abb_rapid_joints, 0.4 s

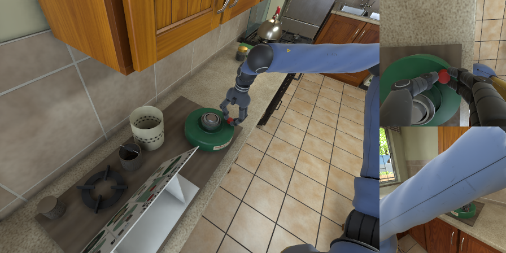R joints 140 45 -126 111 -80 32 -41, 688 -320 102, 1 0 -100, -99 -16 -1, 18, tips 0 -21 176, 15 19 178, -15 21 177. Torso joints 435. Camera 371 280 739, 46 -47 -75, -64 -76 8
MoveAbsJ [140.1,44.5,-126.2,110.9,-80.2,31.5,-41.4], vmax, fine, tool0;
g_MoveTo 18.3;
Set_thumb [0.0,-20.8,176.0];
Set_index [15.2,19.0,177.6];
Set_middle [-15.2,21.0,177.5];
Set_torso [435.5];

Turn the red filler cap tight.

MoveAbsJ [138.6,45.2,-123.7,110.7,-82.3,30.8,2.8], vmax, fine, tool0;
g_MoveTo 3.3;
Set_thumb [0.0,-5.3,170.1];
Set_index [15.2,8.6,173.9];
Set_middle [-15.2,10.7,173.8];
